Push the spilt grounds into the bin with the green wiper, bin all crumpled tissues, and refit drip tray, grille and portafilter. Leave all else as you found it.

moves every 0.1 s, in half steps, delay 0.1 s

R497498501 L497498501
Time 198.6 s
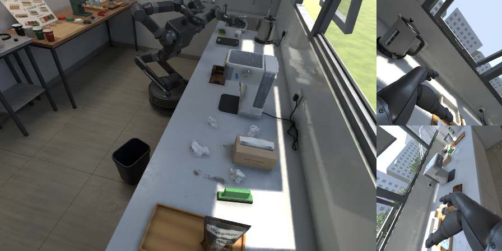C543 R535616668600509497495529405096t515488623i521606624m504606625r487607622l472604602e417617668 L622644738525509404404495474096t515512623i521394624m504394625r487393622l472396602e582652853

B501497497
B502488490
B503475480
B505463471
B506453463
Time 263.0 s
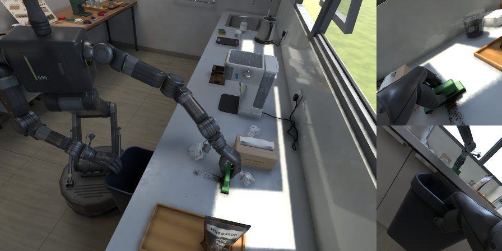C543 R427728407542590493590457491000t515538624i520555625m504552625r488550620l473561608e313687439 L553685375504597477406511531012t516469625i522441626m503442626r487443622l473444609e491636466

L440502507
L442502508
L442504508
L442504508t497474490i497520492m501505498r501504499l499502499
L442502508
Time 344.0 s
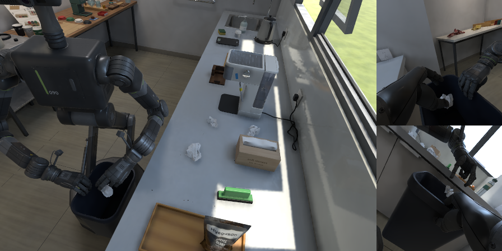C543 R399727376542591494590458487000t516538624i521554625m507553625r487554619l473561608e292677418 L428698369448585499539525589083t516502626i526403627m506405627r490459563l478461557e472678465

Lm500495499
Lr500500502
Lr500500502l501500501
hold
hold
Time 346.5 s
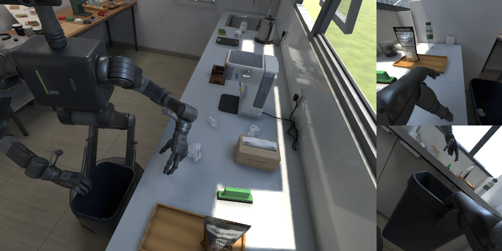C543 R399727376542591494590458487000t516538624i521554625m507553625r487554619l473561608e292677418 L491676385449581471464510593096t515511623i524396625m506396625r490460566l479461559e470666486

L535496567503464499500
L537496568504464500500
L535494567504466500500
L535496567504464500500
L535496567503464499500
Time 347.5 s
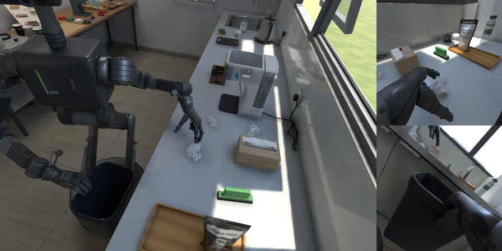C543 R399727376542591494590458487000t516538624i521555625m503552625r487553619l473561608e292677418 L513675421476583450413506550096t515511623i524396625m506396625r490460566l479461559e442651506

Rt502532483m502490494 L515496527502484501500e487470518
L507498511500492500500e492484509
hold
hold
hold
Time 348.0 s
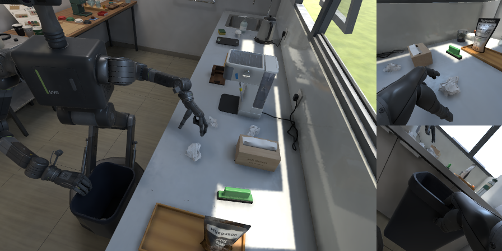C543 R399727376542591494590458487000t516538624i521555625m506553625r487553619l473561608e292677417 L516675427482583448409505541096t515511623i524396625m506396625r490460566l479461559e441646508

hold
hold
hold
L498498496
hold
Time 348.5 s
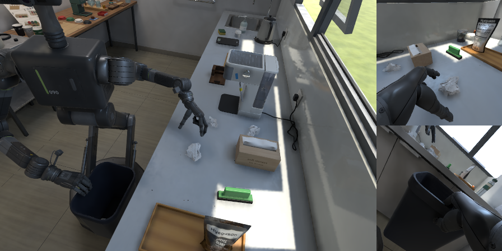C543 R399727376542591494590458487000t516538624i521555625m506553625r487553619l473561608e292677417 L516675427482583448409505541096t515511623i524396625m506396625r490460566l479461559e441646508

hold
hold
hold
hold
hold
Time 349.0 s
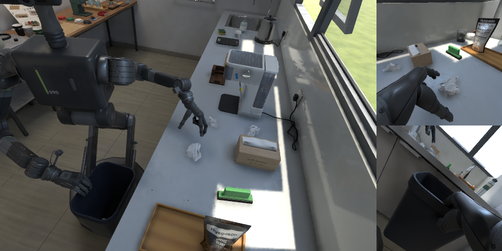C543 R399727376542591494590458487000t516538624i521555625m506553625r487553619l473561608e292677417 L516675427482583448409505541096t515511623i524396625m506396625r490460566l479461559e441646508

hold
hold
hold
hold
hold
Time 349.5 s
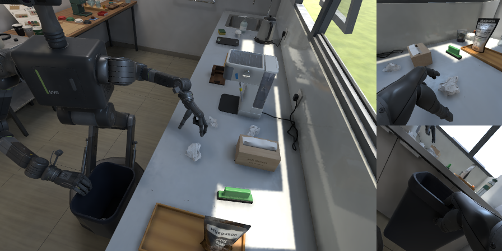C543 R399727376542591494590458487000t516538624i521555625m506553625r487553619l473561608e292677417 L516675427482583448409505541096t515511623i524396625m506396625r490460566l479461559e441646508

hold
hold
hold
hold
L503504488t500499500i500503501m500502500e511492504
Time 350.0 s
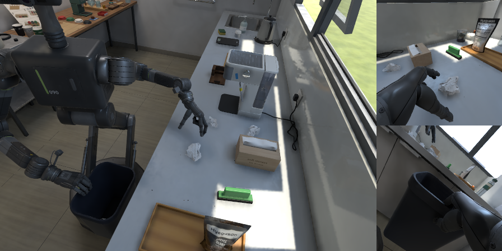C543 R399727376542591494590458487000t516538624i521555625m506553625r487553619l473561608e292677417 L516675427482583448409505541096t515511623i524396625m506396625r490460566l479461559e441646508

L510514475t500496501i500506501m500505500e525492505
L517526459t500495501e531530483
L522536446500498500500t500493501i500504500m500505500e534560462
L520542445i500503499m500505500e532556461
L514540455t499496500i500503500m500505500e522540469
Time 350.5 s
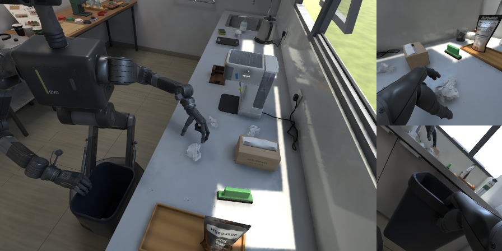C543 R399727376542591494590458487000t516538624i521555625m506553625r487553619l473561608e292677417 L520681417482583447409505540088t516504625i524402626m506401625r490460566l479461559e449655503

L506540469t499497500i500504500m500505500
L499538481t500497500i500505500m500505500
L495530488t500497500m500505500
L496520491t500497500i500504500m500505500
L499508495t500497500i500505500m500505500
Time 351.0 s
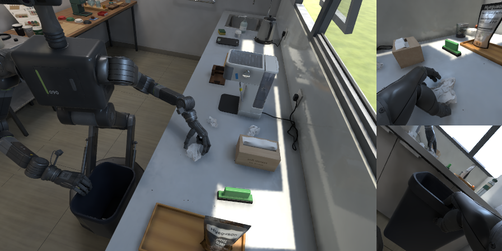C543 R399727376542591494590458487000t516538624i521555625m506553625r487553619l473561608e292677418 L521692411482583448409505540075t515499625i524409625m506409625r490460566l479461559e450661498

Lt500497500i500505500m500505500
Lt500497500i500504500m500505500
Lt500497500i500505500m500505500
Lt500497500i500505500m500505500
Lt500497500i500505500m500505500
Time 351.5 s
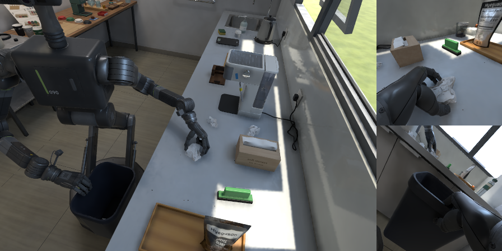C543 R399727376542591494590458487000t516538624i521555625m506553625r487553619l473561608e292677418 L521693410482583448409505540064t515495625i524416625m506417625r490460566l479461559e450661498

Lt500497500i500505500m500505500
Lt500497500i500505500m500505500
Lt500496500i500505500m500505500
Li500505500m500505500
Lt500496500i500505500m500505500
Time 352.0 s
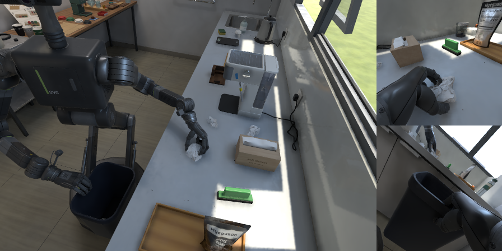C543 R399727376542591494590458487000t516538624i521555625m506553625r487553619l473561608e292677418 L521693410482583448409505540052t515491625i524424626m506424625r490460566l479461559e450661498

Lt500496500i500505500m500505500
Rt502532484i499486494m499489494 Lt500495500i500505500m500505500
Lt500495500i500505500m500505500
Lt500494500i500506500m500505500
Lt500494500i500506500m500505500
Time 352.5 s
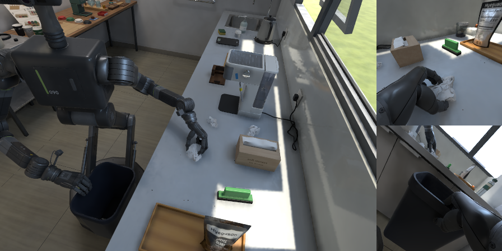C543 R399727376542591494590458487000t516538624i520554625m504553625r487553619l473561608e292677418 L521692410482583448409506540038t515485625i524431626m506431625r490460566l479461559e450661498

Ri500485494m500490495 Lt500494500i500506500m500505500
Lt500494500i500506500m500505500
Lt500493500i500506500m500506500
Ri498488495m502492495 Lt500493500i500507500m500506500
Ri498490496 Lt500492499i500507499m500506499
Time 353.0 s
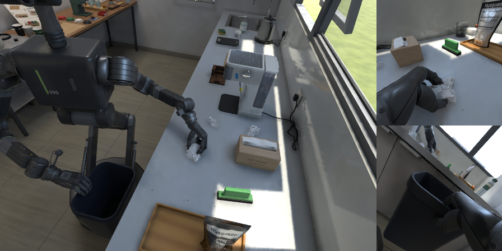C543 R399727376542591494590458487000t515538624i523554625m503553625r487554619l473561608e292677418 L522692410482583447409506540024t515477625i524439626m506438626r490460566l479461559e450661498

Lt500492499i500508499m500507499
Ri498488495m500490494 Lt500492499i499508499m500506499
Lm500506500
Lt500494500i499507499m500506500
Rt502532484m502491496 L497496498t500493500i500507499m500506500
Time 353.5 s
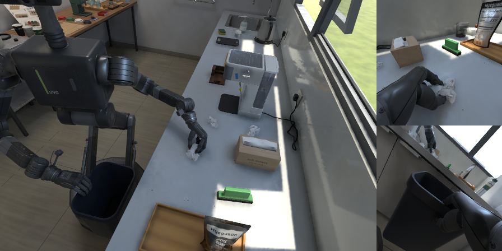C543 R399727376542591494590458487000t515538624i522554625m503553625r487554619l473561608e292677418 L522692410482583448409506540011t515471625i524446626m507443626r490460566l479461559e450661498

L497486498t501492500m499507499
L499474497t501496499m499508498
Ri498487495m500490494 L499456497t502480494i497509497m499510495r500500499
L498440499t504466487i494514494m498515491r500500497l500500498
L499428497t506457480i493518491m498519488
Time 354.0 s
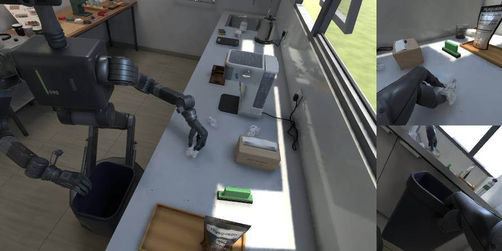C543 R399727376542591494590458487000t515538624i521554625m504553625r487554620l473561608e292677418 L521685410482583448408505540003t514469625i525452625m507450626r490460565l479461559e452658500

Ri499486494m502491495 L499424497r500500497l501500497
L498440496i493514493r500500497
L497460498t512463482i494514492l501500498
L499480497r500500497l500500498
Rm500490494r501498499 Li495514492l500500498
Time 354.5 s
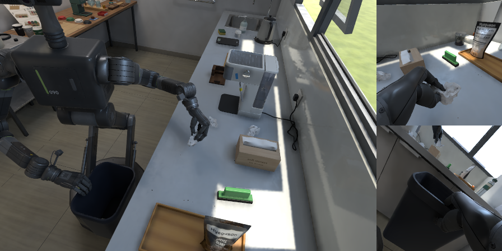C543 R399727376542591494590458487000t515538624i521554625m505553625r487554620l473561608e292677418 L521670410482583448408506540000t504462622i522456623m506447627r490460561l480461555e458653502

L498498499m497522486r500500497l500500498
Li495511494l500499498
Lt518473488r500499498l500499498
Rm502491495
Lt518475488i497506496m495526484r499499499l500499499
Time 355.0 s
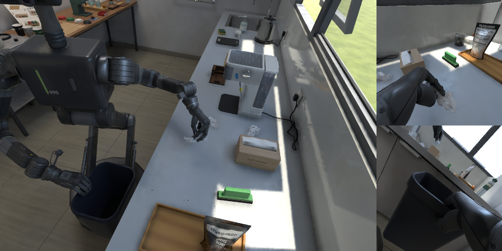C543 R399727376542591494590458487000t515538624i521554625m503553625r488554619l473561608e292677418 L521670410482583448409505540000t500452619i520463620m509444629r491459558l479460552e458653502

Lm495526485r499499499l500499499
Li498505497
Lr500499499l500499499
Rm500490494 Lr500499499
L496498495i497506496
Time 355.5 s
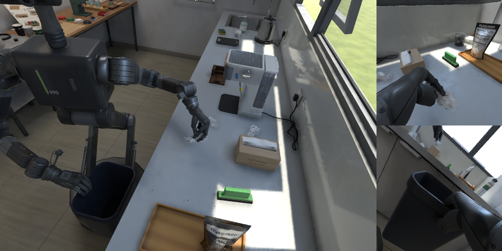C543 R399727376542591494590458487000t515538624i521554625m504553625r488554620l473561608e292677418 L521670410482583448409505540000t500452619i520462620m508444629r490458556l478458551e458653502

L489498491502504501500r500499499
L478498483502512501500
L461500471501520503500i498505497
L449502461500526504500
L440502456500532504500
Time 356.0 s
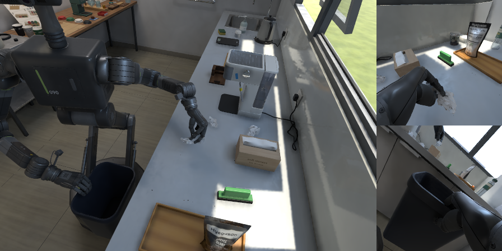C543 R399727376542591494590458487000t515538624i521554625m503553625r488554619l473561608e292677418 L515671406475583450413504550000t500452619i520463620m508443629r490457556l478458551e460652502

L435500453500534504500
L436502451499534506500e525516480
L438504451499534506500e523536465
L438504451500534504500e530530464
L438504451500534504500
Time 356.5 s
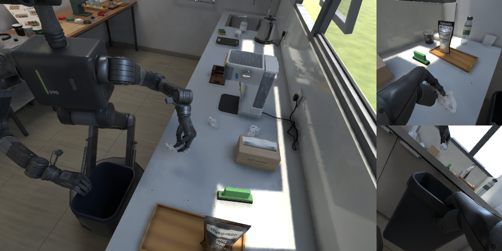C543 R399727376542591494590458487000t515538624i521554625m503553625r488554619l473561608e292677418 L497672394457581461433500575000t500452619i520463620m508444629r490457556l478458551e468657496

L438504451500534504500
L437504452498534503500
L437506457496534500500
L438510460493534496500
L435514460491532495500
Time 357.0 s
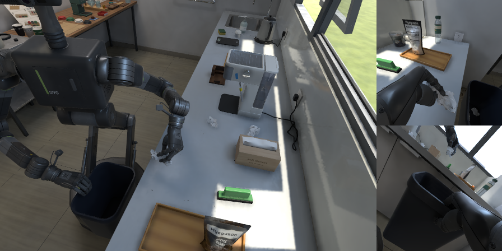C543 R399727376542591494590458487000t515538624i521554625m503553625r488554619l473561608e292677418 L480674382445580476461501592000t500452619i520463620m508444629r490457556l478458551e479660487

L431520463491530495500
L425530466491530492500
L416538470491530492500e509514477
L406544478491530492500e502514480
L402544485491530492500
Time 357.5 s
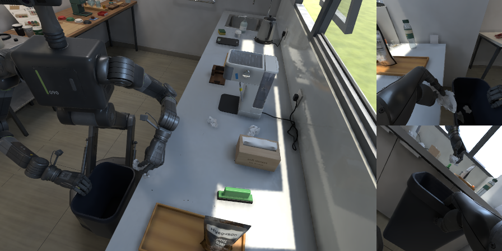C543 R399727376542591494590458487000t515538624i521554625m503553625r488554619l473561608e292677418 L462681374444581485487510599000t500452618i520463620m508444629r490457556l478458551e482664481

L398540489490530494500
L401536491491528495500
L414536489492526493500
L428538489492524493500
L449530489495518497500
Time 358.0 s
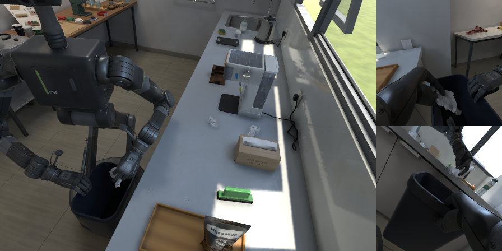C543 R399727376542591494590458487000t515538624i521554625m503553625r488554619l473561608e292677418 L434694371447584493518519597000t500452618i520463620m508444629r490457556l478458551e479671472

L470520492497510498500
L486510496498504499500
hold
hold
hold
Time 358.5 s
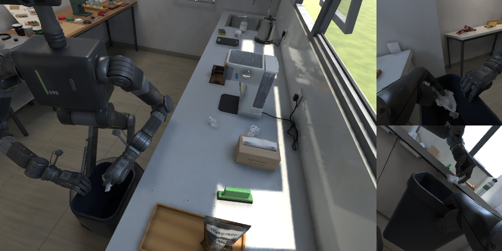C543 R399727376542591494590458487000t515538624i521554625m503553625r488554619l473561608e292677418 L428698370447585495525521595000t500451618i520463620m508444629r490457556l478458551e478673470

hold
hold
Rr499499499
hold
hold
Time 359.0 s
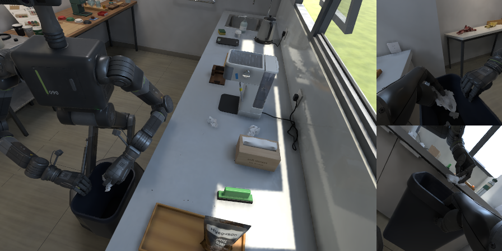C543 R399727376542591494590458487000t515538624i521554625m503553625r488554619l473561608e292677418 L428698370447585495525521595000t500451618i520463620m508444629r490457556l478458551e478673470

hold
Rt502532484r500499500
hold
hold
hold
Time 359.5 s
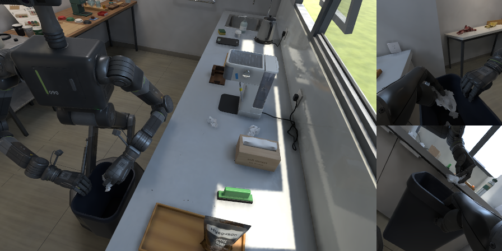C543 R399727376542591494590458487000t515538624i521554625m503553625r487555620l473561608e292677418 L428698370447585495525521595000t500451618i520463620m508444629r490457556l478458551e478673470

hold
hold
hold
hold
hold
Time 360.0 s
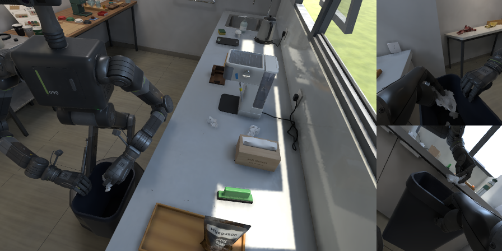C543 R399727376542591494590458487000t514538624i521554625m503553625r486555620l473561608e292677418 L428698370447585495525521595000t500451618i520463620m508444629r490457556l478458551e478673470

hold
hold
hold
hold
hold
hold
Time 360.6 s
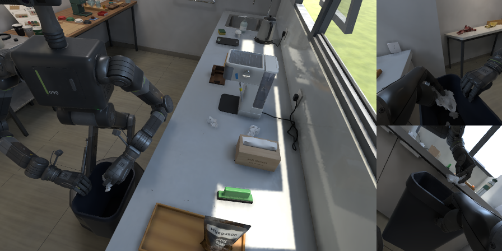C543 R399727376542591494590458487000t514538624i521554625m503553625r486555620l473561608e292677418 L428698370447585495525521595000t500451618i520463620m508444629r490457556l478458551e478673470

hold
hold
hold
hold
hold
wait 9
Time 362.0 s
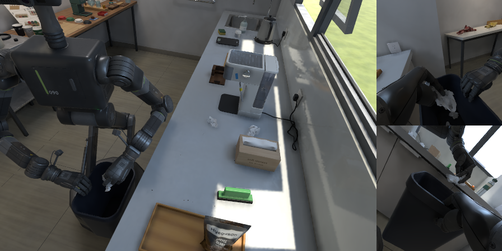C543 R399727376542591494590458487000t514538624i521554625m503553625r486555620l473561608e292677418 L428698370447585495525521595000t500451618i520463620m508444629r490457556l478458551e478673470

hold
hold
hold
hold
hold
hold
